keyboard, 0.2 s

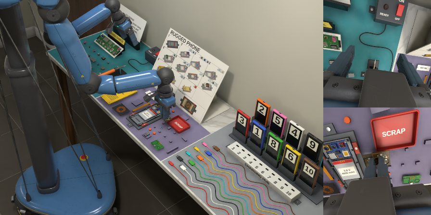R 13 1378 1576, -1 100 0, 60 1 -80, 8. L -167 1268 2048, 32 94 12, 60 -11 -79, 94. Base. Camera 2235, 0 65 76, 100 0 0

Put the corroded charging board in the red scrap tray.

R> d38 f2 s5 e1 x8
